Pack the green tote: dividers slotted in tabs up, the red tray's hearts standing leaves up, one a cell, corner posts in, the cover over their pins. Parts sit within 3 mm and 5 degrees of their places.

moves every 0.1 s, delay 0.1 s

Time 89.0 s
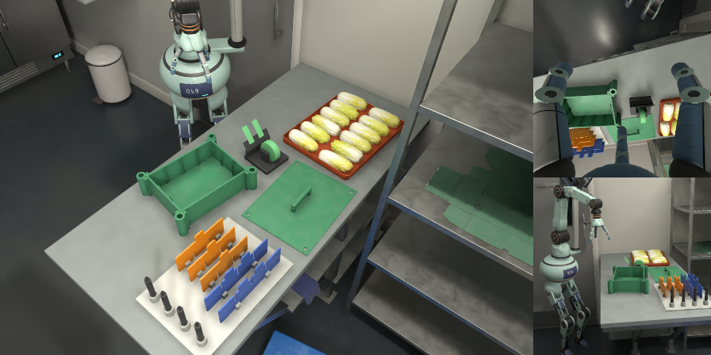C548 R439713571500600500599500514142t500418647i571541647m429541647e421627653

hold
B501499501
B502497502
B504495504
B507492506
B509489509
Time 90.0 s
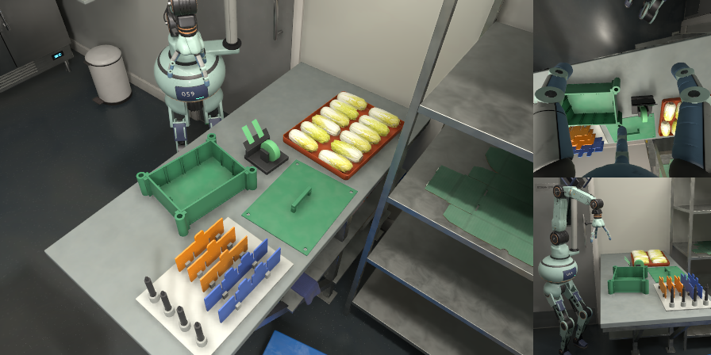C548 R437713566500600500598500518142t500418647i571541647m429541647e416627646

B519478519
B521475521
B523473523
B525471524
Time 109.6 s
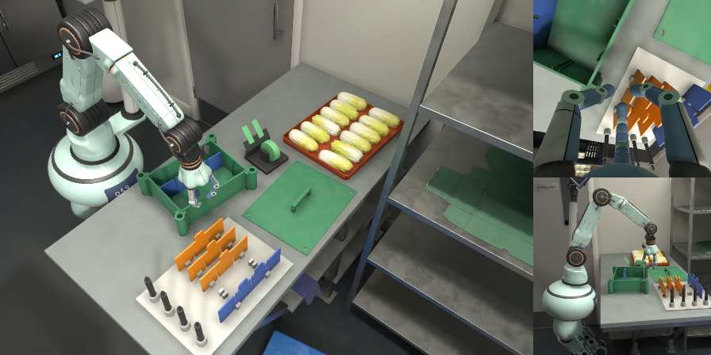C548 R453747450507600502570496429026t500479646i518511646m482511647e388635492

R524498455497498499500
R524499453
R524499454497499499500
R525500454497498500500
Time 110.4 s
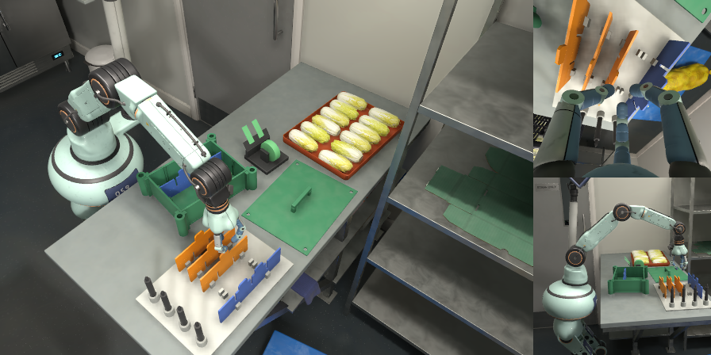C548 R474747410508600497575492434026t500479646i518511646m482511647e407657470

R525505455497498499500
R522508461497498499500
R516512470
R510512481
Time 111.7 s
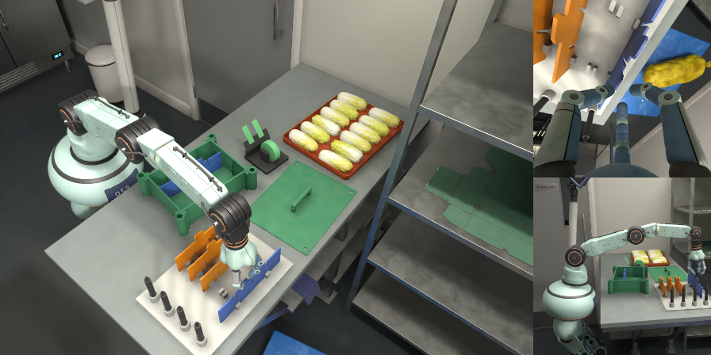C548 R486753389508599492576489436026t500479646i518511646m482511647e418691454

R501513499
R501517499501500501500
R501518499
R501517500501500501500t500505500i496498500m505497500
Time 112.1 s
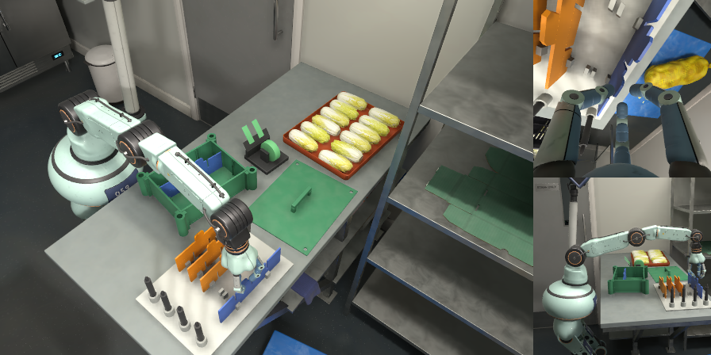C548 R486759389507600493576490436026t500479646i518511646m482511647e419694453

R500510500
R500505500
R500502500t500505500i496498500m505497499
Ri496498500m505497499
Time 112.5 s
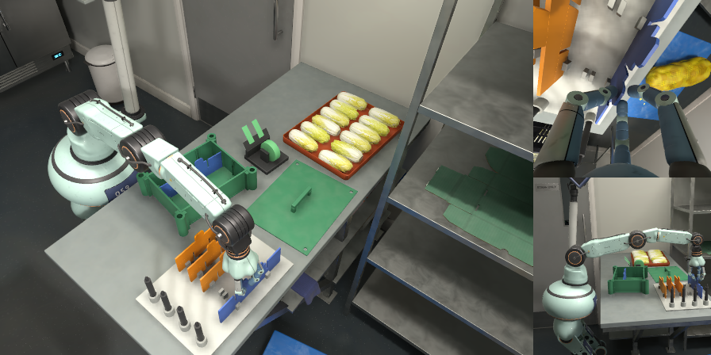C548 R486763389507600494576491436017t500484646i515509646m486508647e420697453

Rt500505500i496498500m505497500
Rt500505500i496498500m504498500
Rt500499500i496497500m504497500
Rt500499500i496497500m505496500
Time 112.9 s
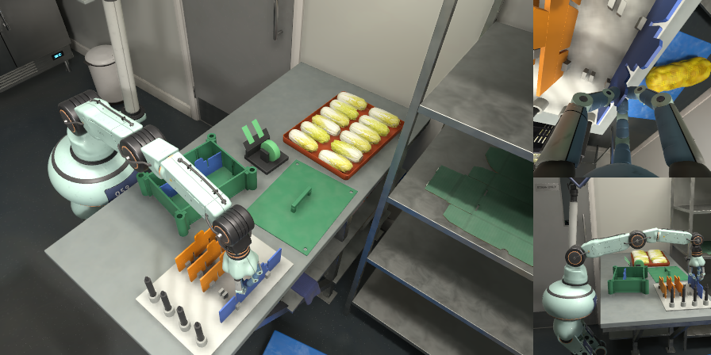C548 R486763389507600494576491436008t500488647i511507647m491506647e420697453

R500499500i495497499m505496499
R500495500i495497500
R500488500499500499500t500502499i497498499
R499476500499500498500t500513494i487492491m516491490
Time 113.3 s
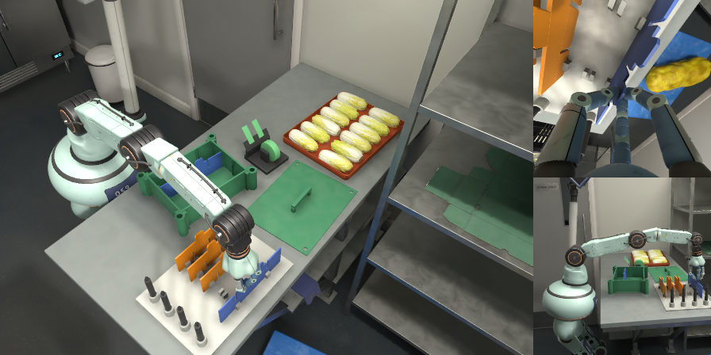C548 R486762389507600494576491436005t500486647i507504647m493504648e420697453

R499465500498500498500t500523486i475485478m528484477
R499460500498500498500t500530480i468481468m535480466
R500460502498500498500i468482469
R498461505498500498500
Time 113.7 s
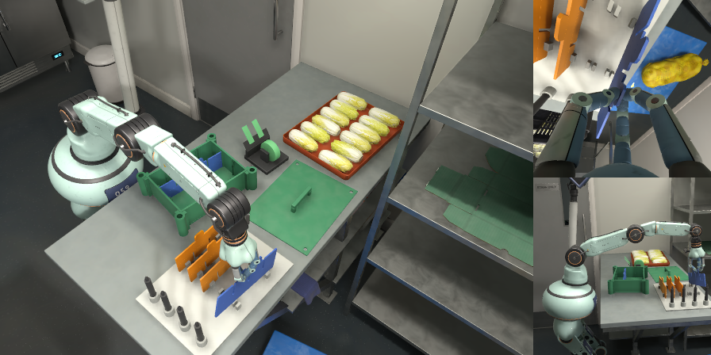C548 R486747389510599491576486436000t500489646i506503645m496503646e418689455

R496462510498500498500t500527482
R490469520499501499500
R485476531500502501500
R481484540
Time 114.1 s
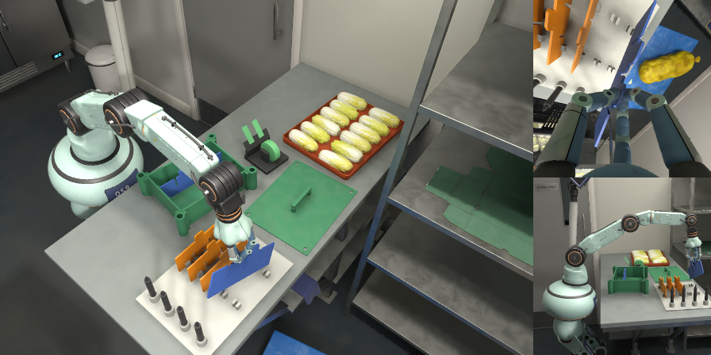C548 R484734393512599489575483436000t500489646i505503645m496503646e413673460

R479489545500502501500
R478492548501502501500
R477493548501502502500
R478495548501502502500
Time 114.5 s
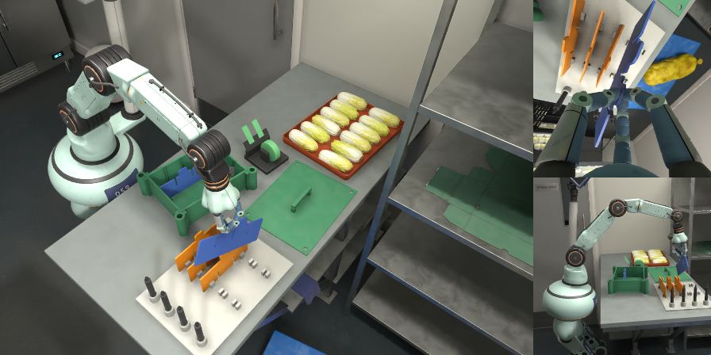C548 R474728414511599488573484434000t500489646i505503645m496503646e403651475

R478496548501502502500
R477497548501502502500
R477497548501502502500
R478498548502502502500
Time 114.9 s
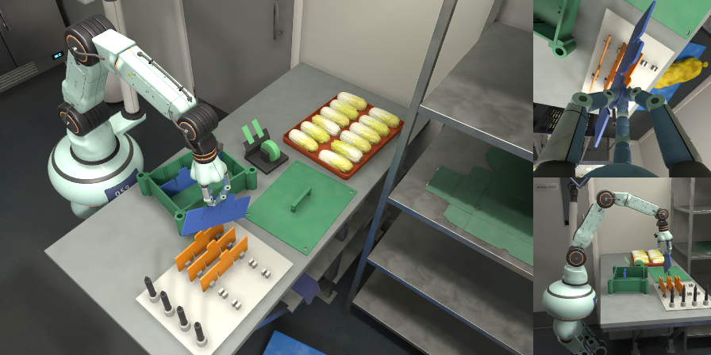C548 R466727433509599488572485432000t500489646i506503645m496503646e392638488

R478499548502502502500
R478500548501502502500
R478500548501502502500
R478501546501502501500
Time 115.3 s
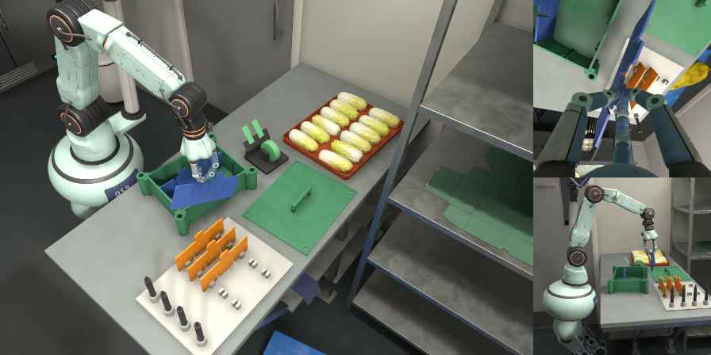C548 R455726456506599488570488429000t500489646i505503645m496503646e381631499

R479503546501502501500
R480507544501502502500
R482512539502502502500
R487517528
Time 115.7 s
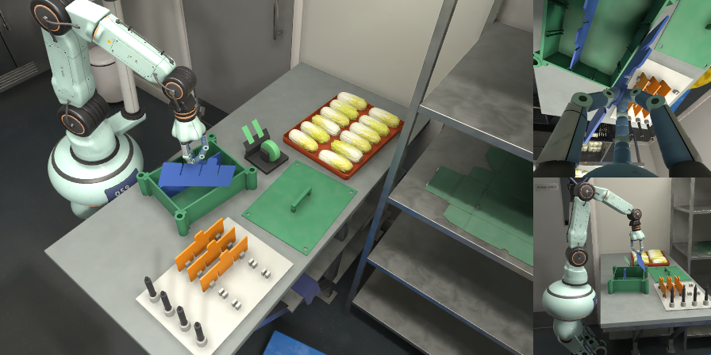C548 R445728476504599488568489427000t500489646i504504645m495502646e370627506

R492520517501501501500t500528481
R497517508i472480471
R499511502i473480472
R500505500i474480473
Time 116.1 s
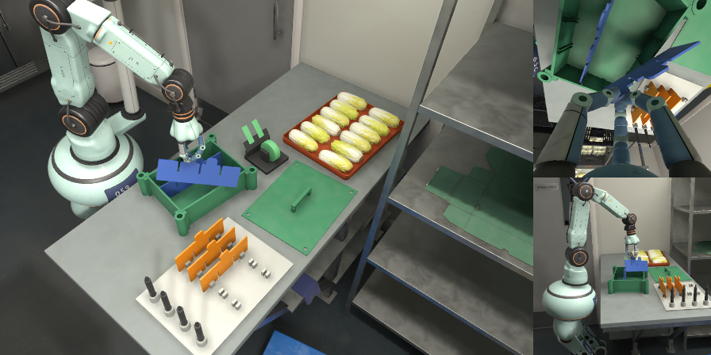C548 R442736482503599489567489426000t500488646i501505643m493501647e369627507

hold
hold
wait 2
R500496500
R500491500501499500500
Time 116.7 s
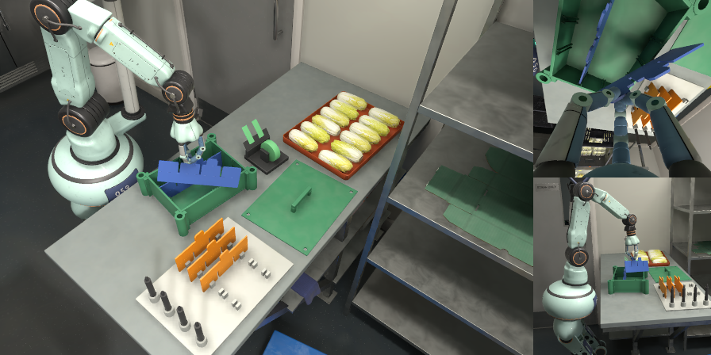C548 R442736482503599489567490426000t500488646i500505643m493500647e369627507

R500487500502496500500
R500487500504493500500
R500490499505490499500
R500495499507487499500
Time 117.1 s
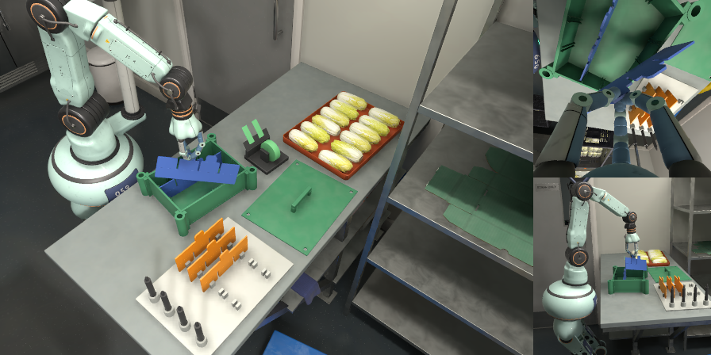C548 R442732482504600492571492430000t500488646i501505643m493500647e367626508

R500498499508486499500
R500499499508486498500
R500499499508486498500
R500499499508485498500
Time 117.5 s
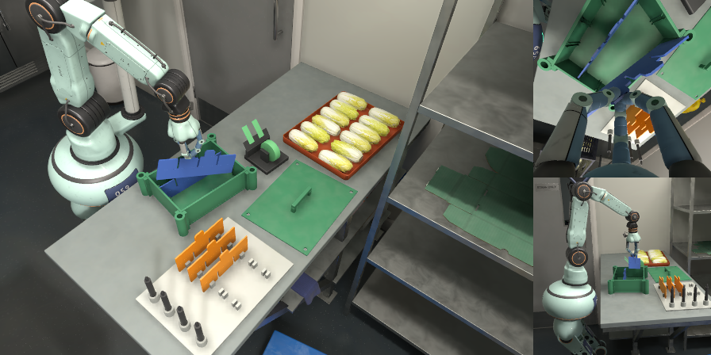C548 R442730482507600504583497444000t500489646i501505643m493500647e367626507

R500499499508485498500
R500500499507487499500
R500503500506488499500
R500507500506490499500
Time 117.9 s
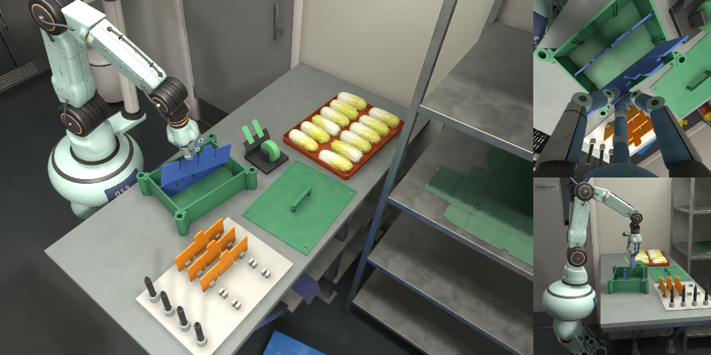C548 R442730482508598516592499461000t500489646i501505643m493500647e370627506

R500512500504493499500
R501514499502496499500
R500511500
R499506500
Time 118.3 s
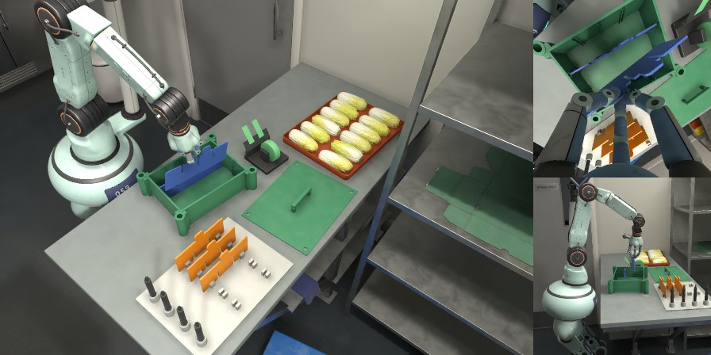C548 R443734482506597524596500474000t500489646i501505643m493500647e374628503

R500503500
R500501500
hold
hold
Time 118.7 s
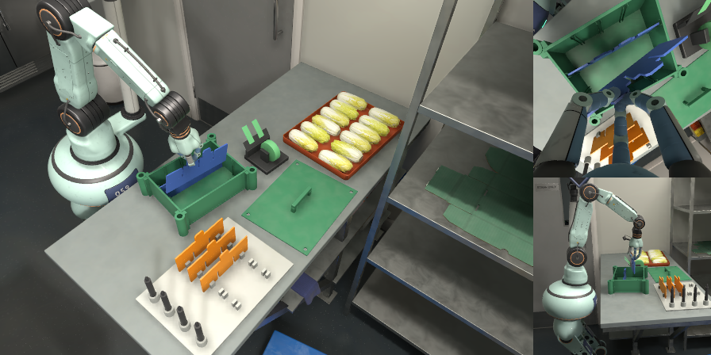C548 R443736482506597525597500474000t500489646i501505643m493500647e375628502

hold
R500498500
R500496500501501498500t500527482m536482466
R499495500502504495500
R498496500502506492500
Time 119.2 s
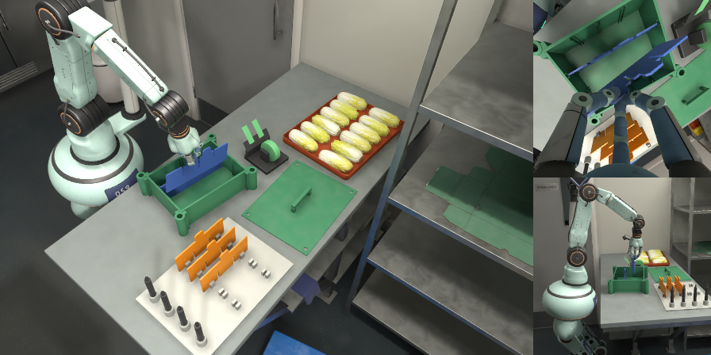C548 R443735482509596525596498472000t500489646i501505643m493500647e374628503

R498499499502506492500
R498503499503506493500
R499504500502504495500
R500503500
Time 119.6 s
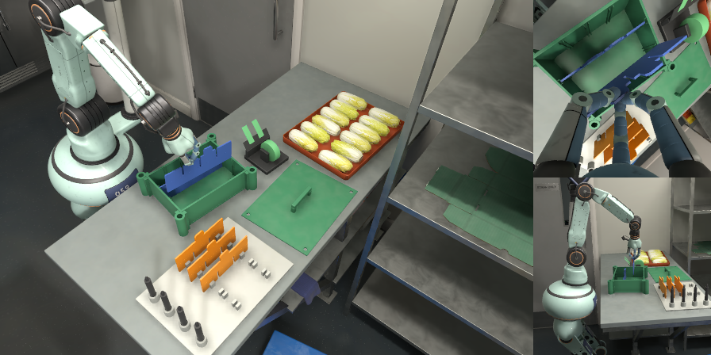C548 R442735482522594527593489464000t500488646i501505643m493500647e369627505

hold
R500501500
hold
hold
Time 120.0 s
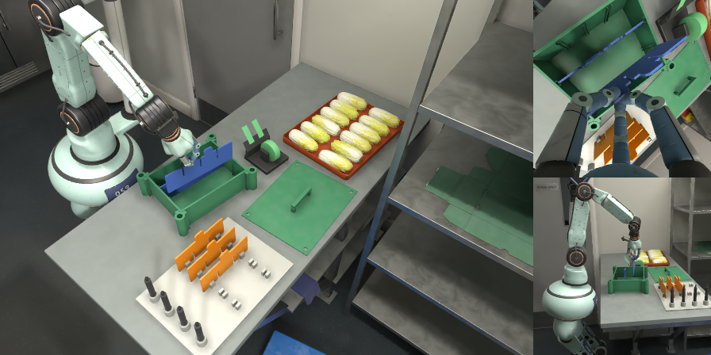C548 R442736482523594527592488463000t500488646i501505643m493500647e369627505

hold
R500502500
R500505500501500500500
R500507500m536482464
R500508500
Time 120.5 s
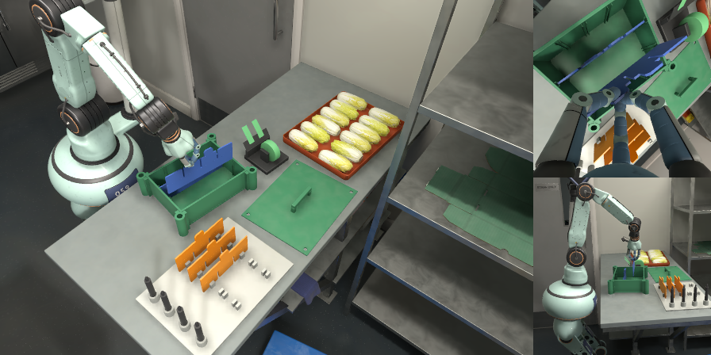C548 R442738482523593528592489463000t500489646i501505643m493500647e370627504

R500508500
R500507501
R501505502500500499500
R502504502
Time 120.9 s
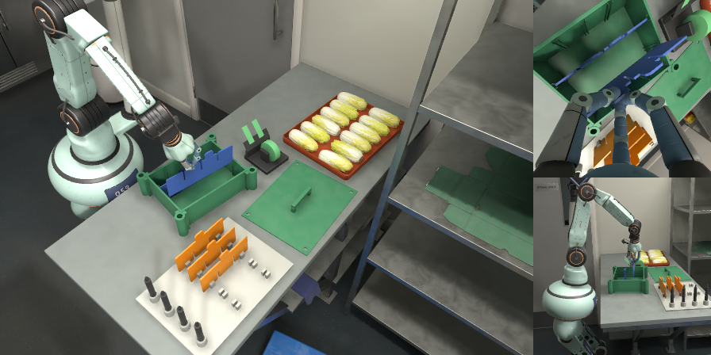C548 R442741483523593528592489463000t500488646i501505643m493500647e372628503

R500504500501501499500
R499505499502501498500
R498506498502500498500
R498506498502500498500
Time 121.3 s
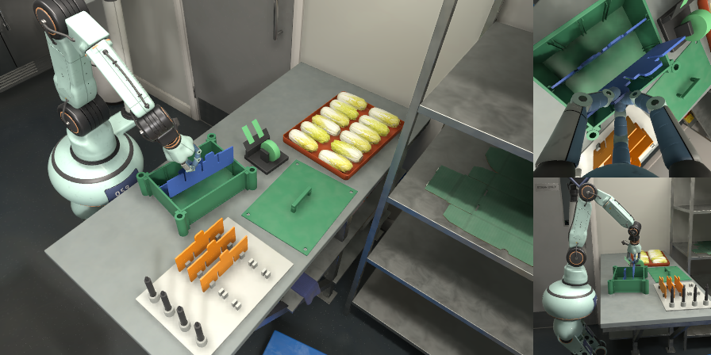C548 R442743483525592530592487462000t500488646i501505643m493500647e373628502

R498506498
R498506498
R499505499
hold
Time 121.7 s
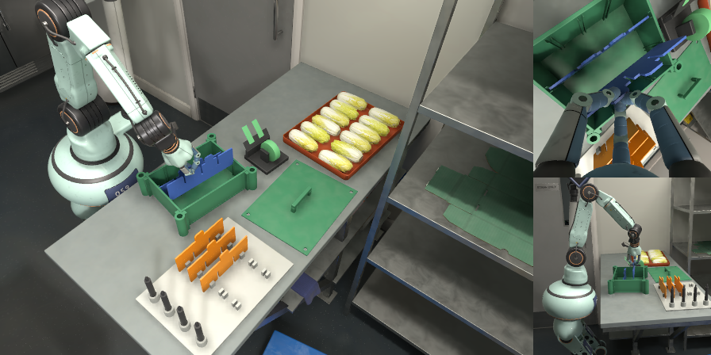C548 R442746482526591531592486462000t500488646i501505643m493500647e374629501

hold
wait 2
R500502500500499499500
R500504500
R499509500
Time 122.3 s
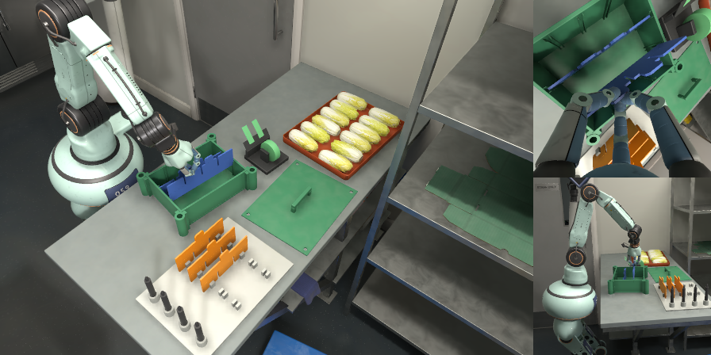C548 R442747482527591531592486463000t500488646i501505643m493500647e375629500

R499514500501500500500
R500519500
R500521499
R500521500
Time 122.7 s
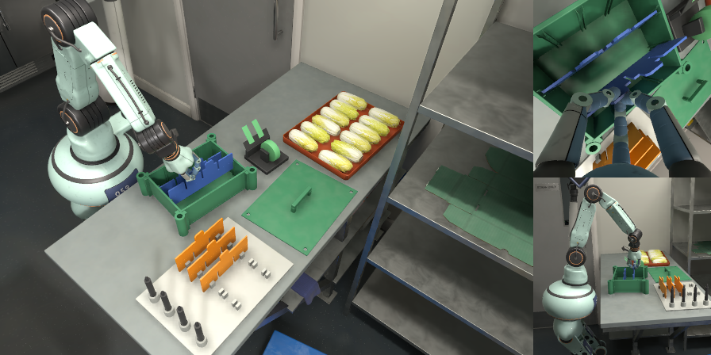C548 R442753482527591532592486463000t500488646i501505643m493500647e378630497

R500519500
R500516500
R500512500
R499508500
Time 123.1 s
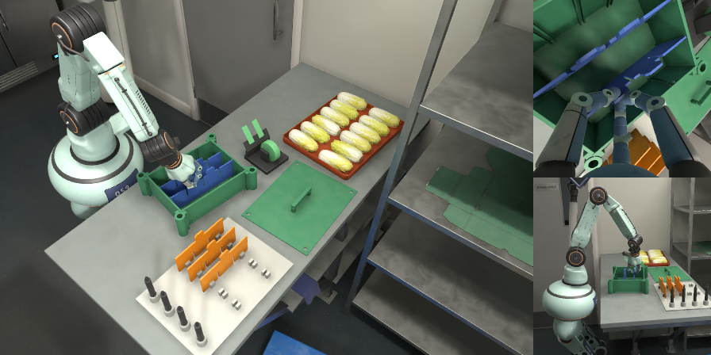C548 R442761482527591532592486463000t500488646i501505643m493500647e384633493

R499505500
Rt500526483m537482463
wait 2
Rt500514493i485489489m521489485
Rt500501500i499500500m501500500
Rt500498500i502501500m498501500
Rt500496499i503501499m497502499
